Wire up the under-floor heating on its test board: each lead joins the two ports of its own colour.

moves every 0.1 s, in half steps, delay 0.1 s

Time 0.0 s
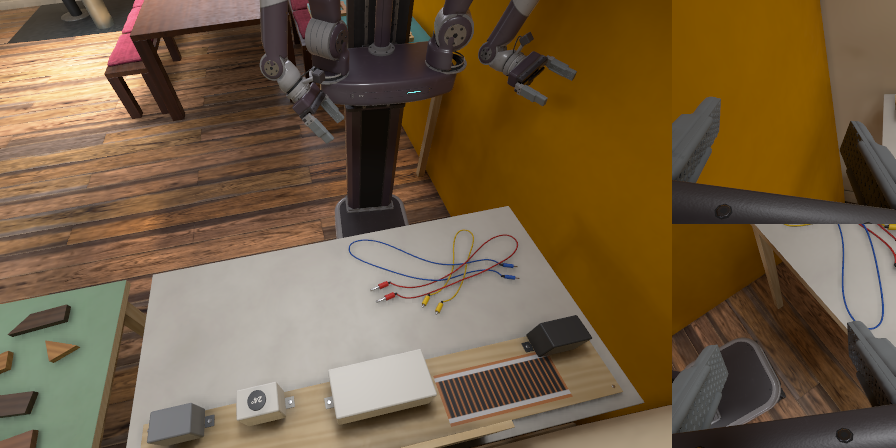C552 R492646449564573477471495404094e470540484 L648631464558508419424540449094e625559511

hold
R500504500 L500504500
R500516500e500516500 L500514500e500516500
R500530500e501532502 L498530501e498530501
R498542501e499544498 L498544501e501544502
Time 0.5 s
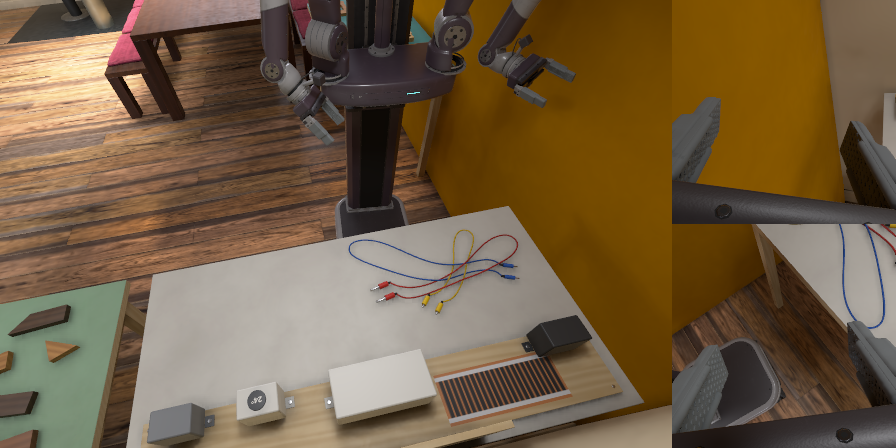C552 R492650449564573477471495404094e470544484 L648635464558508419424540449094e625563511

R498550501e495548494 L500550500e507552500
R500550500e496548495 L500548500e504550499
R500546500e499546498 L500546500e502546499
R500542500e500544500 L498544501e500544500
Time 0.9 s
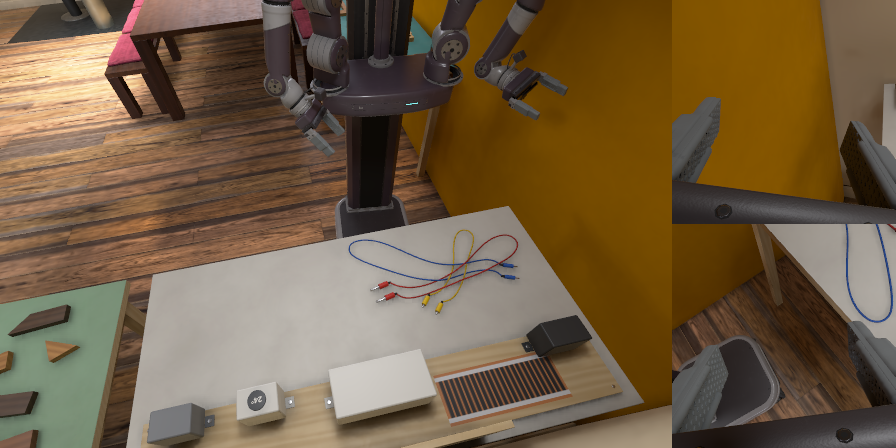C552 R492661449564573477471495404094e469554483 L648645464558508419424540449094e626573511

R498542501e501544502 L498542501e500544500
R498542501e501544502 L498540501e498542501
R500544500e500544500 L500542500e500544500
R500538500e502540503 L500538500e496538501
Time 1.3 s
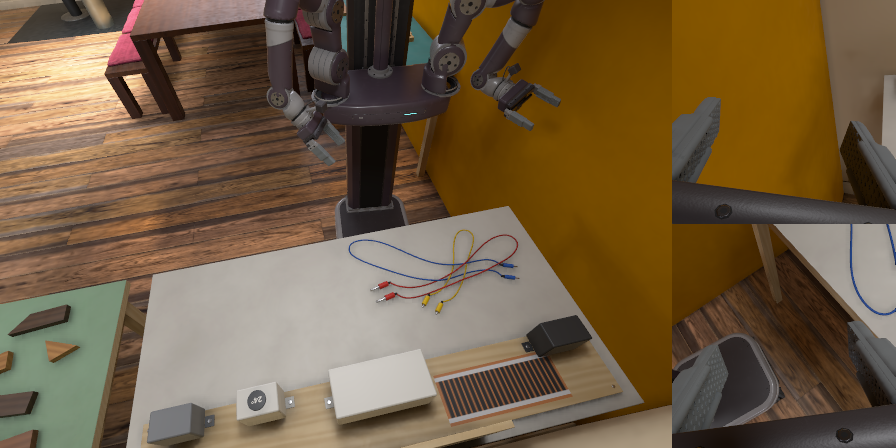C552 R492669449564573477471495404094e469561483 L648653464558508419424540449094e626581511

R500526500e508532511 L500526500e488524501
hold
hold
hold
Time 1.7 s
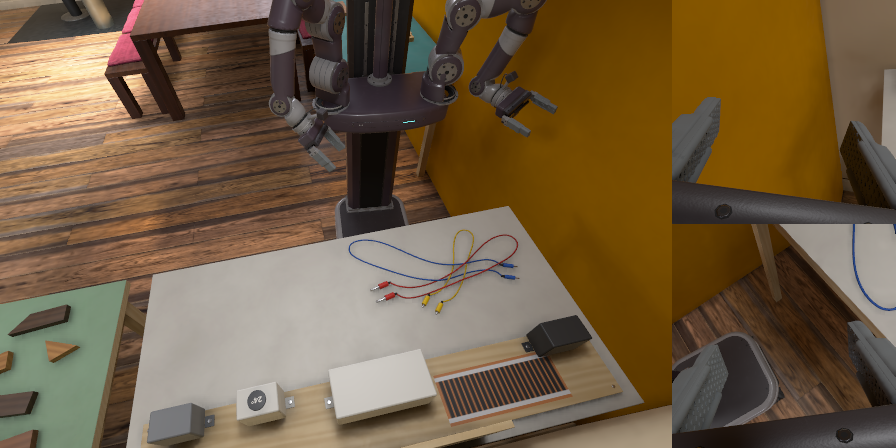C552 R492673449564573477471495404094e470568484 L648658464558508419424540449094e625586511

hold
hold
B501500501
B509499504
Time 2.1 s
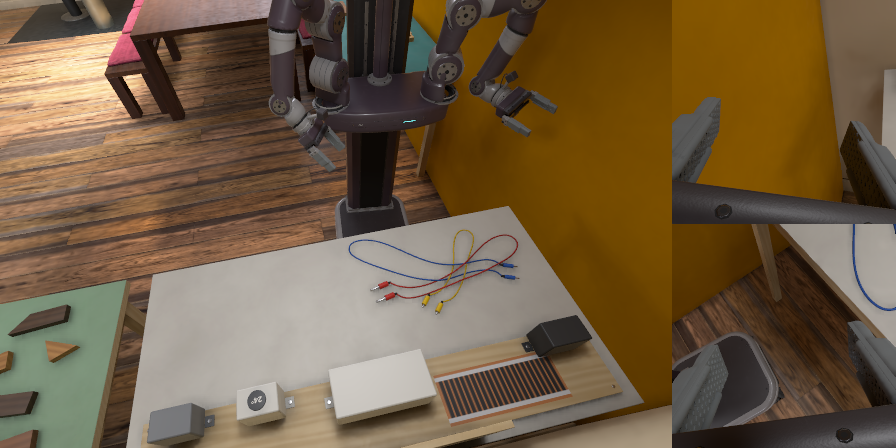C552 R492673449564573477471495404094e470568484 L648658464558508419424540449094e625586511

B523497509
B538496516
B550495521
B557494524
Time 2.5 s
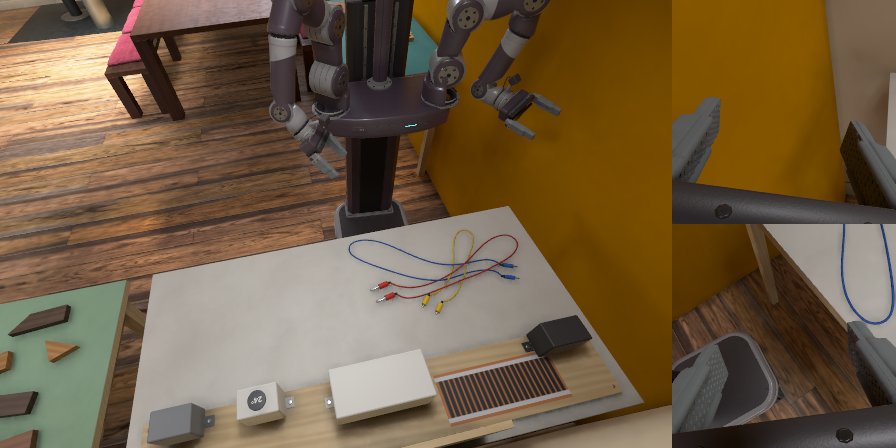C552 R494673437565573479474494404094e471568474 L650658458561507421426540447094e625586504

B559494525
B557494524
B549495521
B539496516
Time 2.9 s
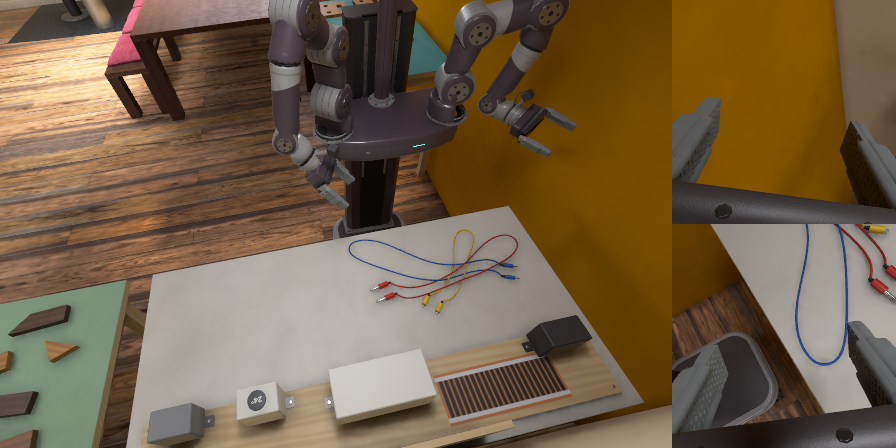C552 R501674408566573484481495402094e474568445 L654658440566508425429540442094e626586487

B525498511
hold
hold
hold
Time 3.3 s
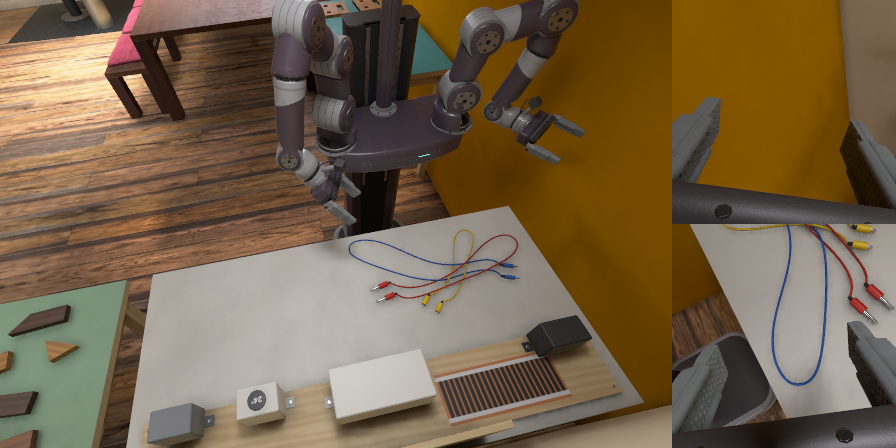C552 R504674399566573486484495401094e477567432 L657658434568508427431540440094e627586479

hold
hold
hold
hold
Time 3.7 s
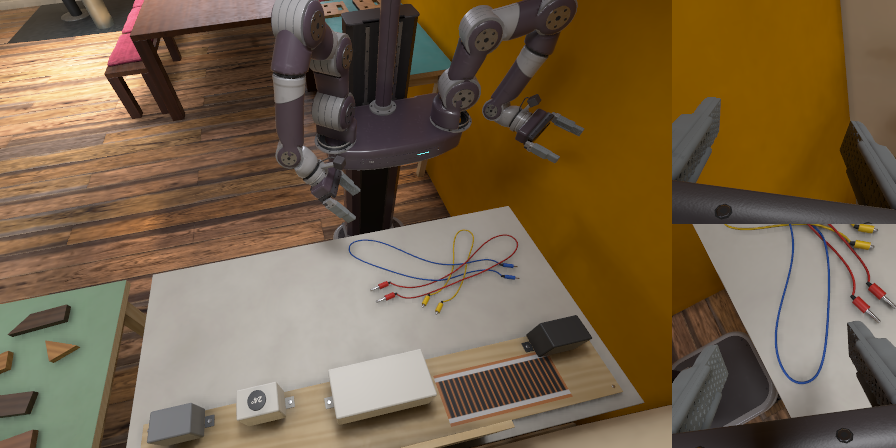C552 R504673400566573485484495401094e477568432 L657658436568508427431540440094e627586479

hold
R498500501
R496506488501504504500
R490516470504510509497
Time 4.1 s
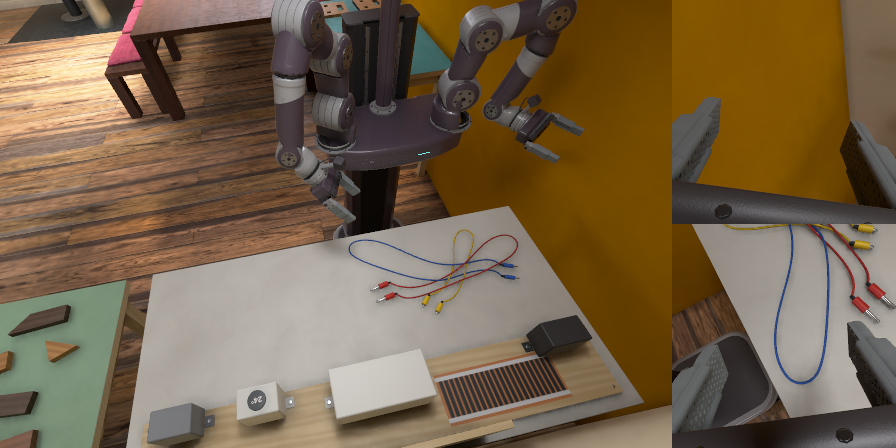C552 R504674399566574485484495401094e477568432 L657658436568508427431540440094e627586479

R485530444506518515500
R481542419507526522497
R482548396506538528500
R485550378506546531496
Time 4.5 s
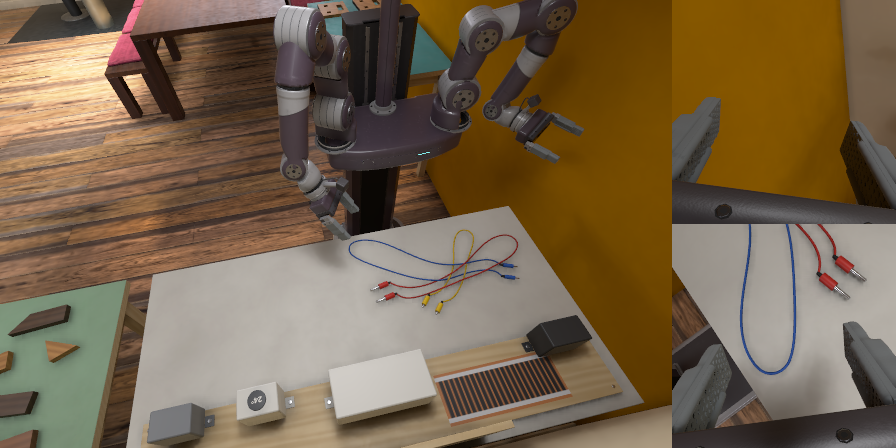C552 R500681386554582480470497405088e478570425 L657658436568508427431540440094e627586479

R497546370503554530500
R508540368496560528496
R524534369491566524500
R540526374486568521496
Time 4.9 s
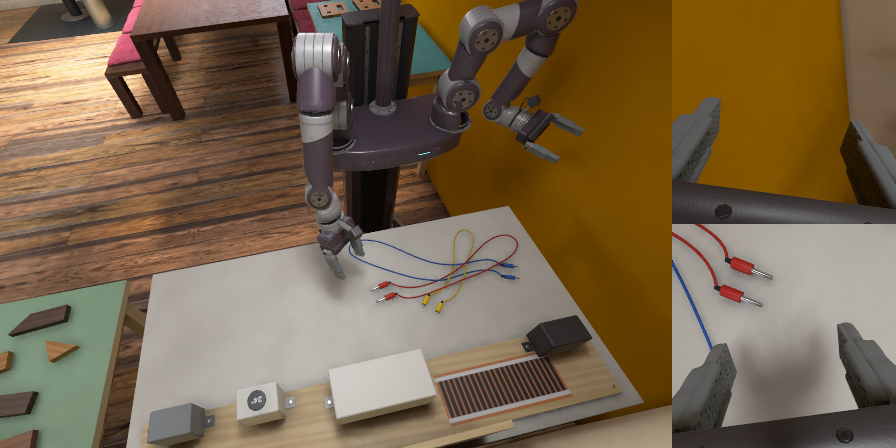C552 R502692355521591464432487428080e490579410 L657658435568508427431540440094e627586479

R562518390481574514500
R581514408476578508495
R599508438470580503500
R611504464466580498496e598588521 Le502500499
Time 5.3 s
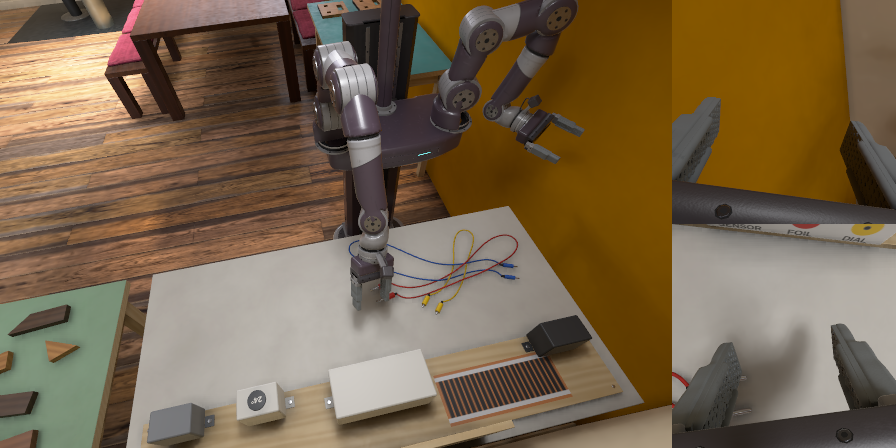C552 R515696336494586450408476469071e504591408 L657658435568508427431540440094e627586479

R617502499462578493500
R616502527462572489496
R609504555463566488500
R597506575465560487500
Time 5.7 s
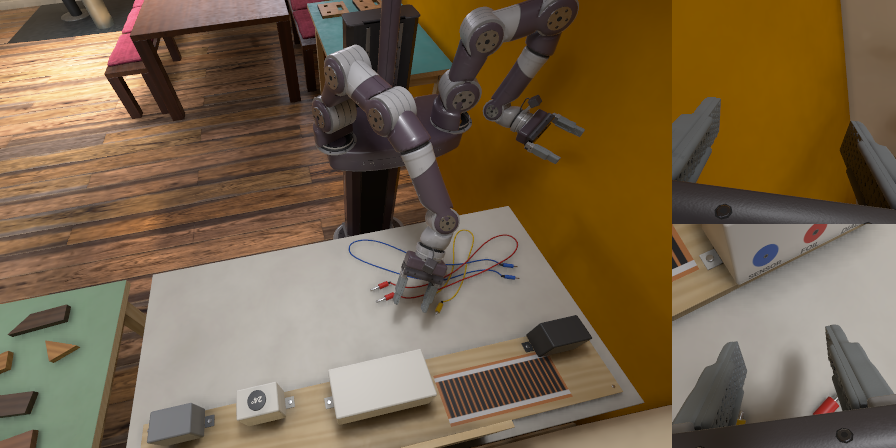C552 R540697337467573440406481529063e524607412 L657658435568508427431540440094e627586479

R579506581470550487500
R558504577477538490497
R537504559485526494500
R521502542489518496500
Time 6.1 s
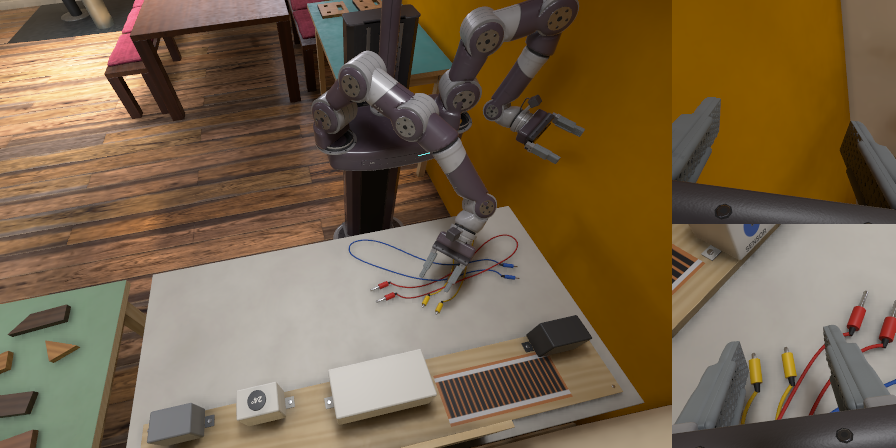C552 R557698355451564440422498562060e542619422 L657658435568508427431540440094e627586479

R507500520
hold
hold
R497500500
R499502498500500500495
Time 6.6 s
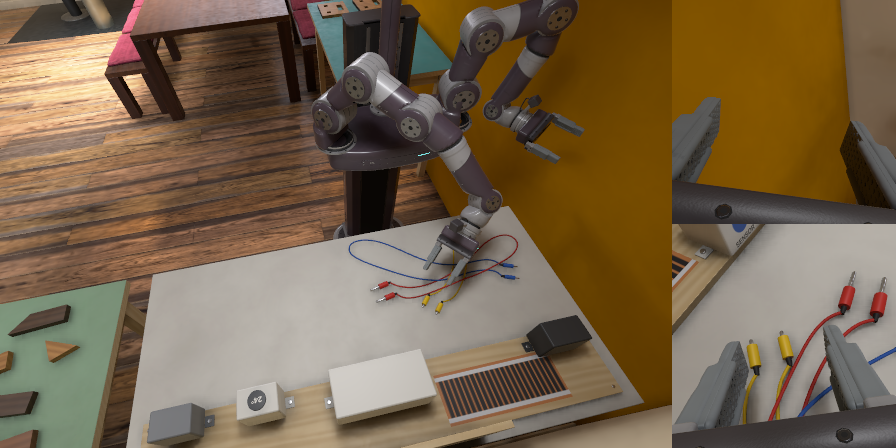C552 R558699357449563441424500565060e543620423 L657658435568508427431540440094e627586479

R502510489500498500500
R503522478500494500489
R506540465500490500500
R511550454500488500491
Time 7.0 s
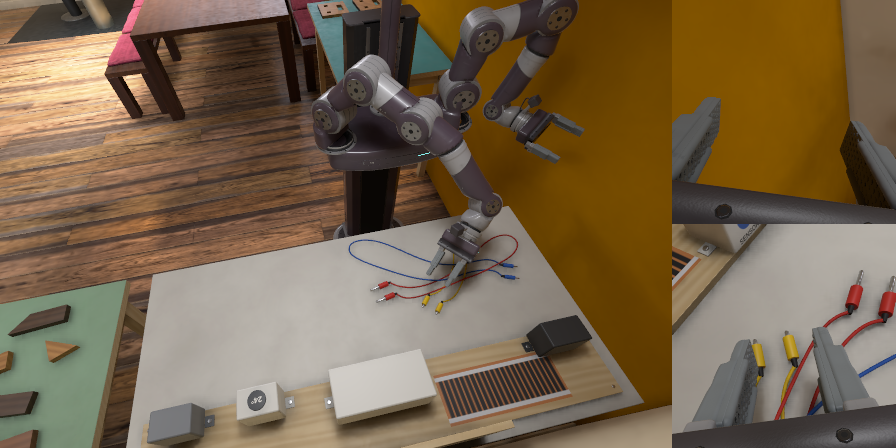C552 R559701355450563440423500564044e544622421 L657658436568508427431540440094e627586479

R511556452499486498500
R509556456499486498500
R507552472
R502542489
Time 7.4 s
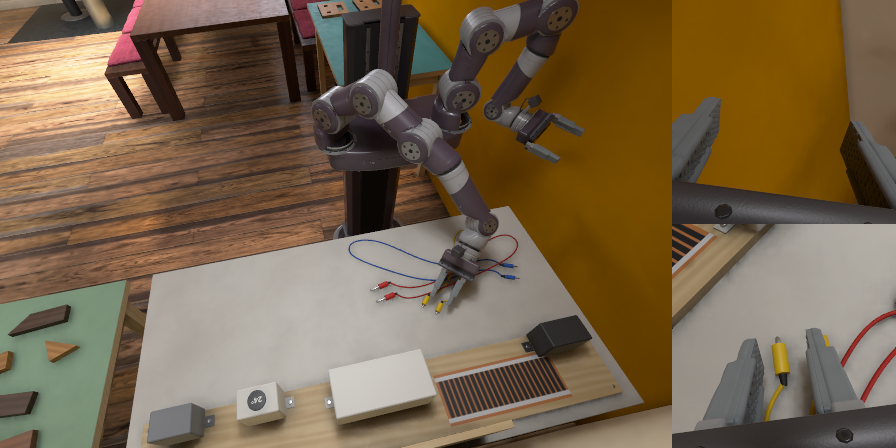C552 R561713345455563436418499557035e545634416 L657658435568508427431540440094e627586479

R499528498
R498516501
R498508501
R498508501502498499465
